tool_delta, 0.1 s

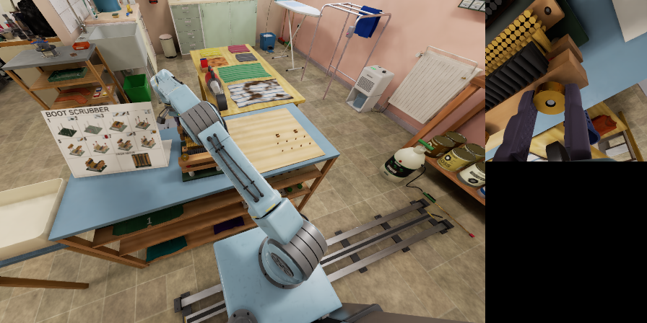R -299 518 642, 0 100 0, -99 0 15, 27. Base. Head -19 52. Camera 666, 0 78 62, 100 0 0

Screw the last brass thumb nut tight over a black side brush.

R496500500500500528473 B500500500
